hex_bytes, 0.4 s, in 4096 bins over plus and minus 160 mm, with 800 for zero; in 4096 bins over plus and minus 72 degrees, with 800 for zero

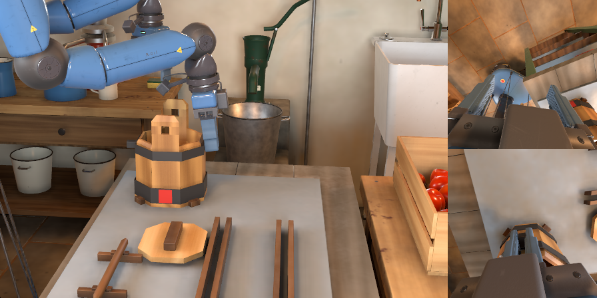R -22 474 1361, 13 99 0, -3 1 -100, 14. L -184 400 1706, 0 100 0, 75 0 -66, 94. Base. Camera 603, 0 34 94, 100 -1 0

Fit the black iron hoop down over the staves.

7F88A27EA7E28018E9FFC800800800800800800000800800800
